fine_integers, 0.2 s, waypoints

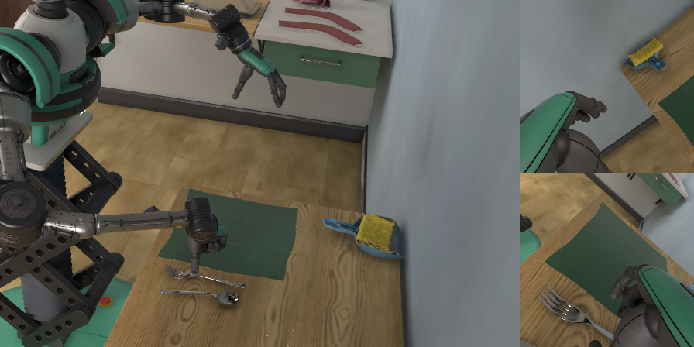R 457 -193 56, -1 0 -100, -3 100 0, 36, tips 16 9 118, 16 78 110, 6 43 74, -10 40 66, -22 39 60. L 484 239 265, 0 0 -100, -100 0 0, 96, tips 15 12 123, 21 -106 124, 4 -106 125, -13 -107 122, -28 -104 102. Base. Camera 720 -1287 993, -11 84 -53, 98 19 9
45739,-19315,5584,541,-31339,-25,3620,1561,944,11760,1610,7782,10979,587,4345,7402,-1023,3997,6618,-2165,3896,6021,48376,23917,26462,22220,-22205,-4,9600,1513,1200,12309,2106,-10569,12422,400,-10624,12529,-1251,-10687,12156,-2812,-10441,10220,0,0,0

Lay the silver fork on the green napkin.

45763,-19314,5113,681,-31412,-75,2396,1624,1988,10646,1677,6948,10771,588,4344,7391,-1031,4004,6614,-2138,3896,6004,48382,23887,26464,22226,-22206,5,9600,1513,1200,12309,2106,-10569,12422,400,-10623,12529,-1251,-10687,12155,-2812,-10441,10219,1,2,1
